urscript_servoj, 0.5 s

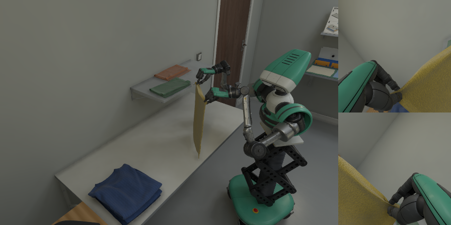R joints 68 31 -20 118 37 -86 26, 553 -140 479, 60 17 -78, 75 21 62, 0, tips 13 33 124, 17 49 125, 6 45 63, -10 43 56, -22 42 51. L joints 70 25 -23 121 26 -94 31, 539 114 479, 61 -13 -78, -77 14 -63, 0, tips 15 -36 124, 17 -50 125, 6 -45 63, -10 -43 56, -22 -42 51. Torso joints 261. Base. Camera 788 1333 1170, -2 -85 -53, -100 4 -2
servoj([1.1952, 0.5415, -0.3418, 2.0618, 0.6421, -1.5015, 0.4455]) # right
rq_move(255) # right
set_thumb([0.013, 0.033, 0.124]) # right
set_index([0.017, 0.049, 0.125]) # right
set_middle([0.006, 0.045, 0.063]) # right
set_ring([-0.010, 0.043, 0.056]) # right
set_little([-0.022, 0.042, 0.051]) # right
servoj([1.2149, 0.4314, -0.4009, 2.1158, 0.4593, -1.6323, 0.5374]) # left
rq_move(255) # left
set_thumb([0.015, -0.036, 0.124]) # left
set_index([0.017, -0.050, 0.125]) # left
set_middle([0.006, -0.045, 0.063]) # left
set_ring([-0.010, -0.043, 0.056]) # left
set_little([-0.022, -0.042, 0.051]) # left
set_torso([0.261])
set_base([0.000, 0.000, 0.0000])

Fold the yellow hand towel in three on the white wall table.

servoj([1.3042, 0.5007, -0.3733, 2.0464, 0.5859, -1.5637, 0.4953]) # right
set_thumb([0.018, 0.059, 0.114]) # right
set_index([0.022, 0.023, 0.111]) # right
set_middle([0.006, 0.045, 0.062]) # right
set_little([-0.021, 0.041, 0.052]) # right
servoj([1.2810, 0.4282, -0.3424, 2.0511, 0.5440, -1.5849, 0.4521]) # left
rq_move(254) # left
set_thumb([0.018, -0.062, 0.113]) # left
set_index([0.022, -0.024, 0.111]) # left
set_middle([0.007, -0.045, 0.063]) # left
set_base([0.000, 0.000, 0.0005])
